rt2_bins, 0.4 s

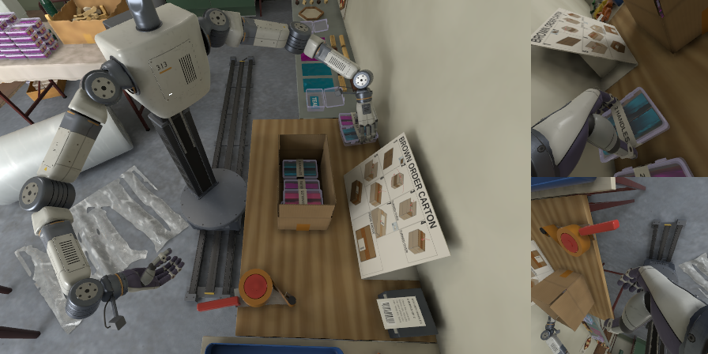R 505 -394 972, 1 100 -2, 12 -2 -99, 70, tips 15 4 124, 21 89 125, 4 89 125, -12 90 122, -27 89 109. L 617 493 877, 5 12 -99, -74 67 4, 89, tips 15 5 125, 21 -99 126, 4 -98 126, -13 -97 122, -27 -96 106. Base. Camera 884 -353 1719, -41 39 -82, 73 68 -5

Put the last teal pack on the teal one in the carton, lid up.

0 128 128 128 128 128 128 69 128 128 128 128 128 128 128 128 128 128 128 128 128 128 128 114 99 191 129 128 124 61 128 125 128 128 129 128 129 130 128 128 128 128 128 128 128 128 128 128
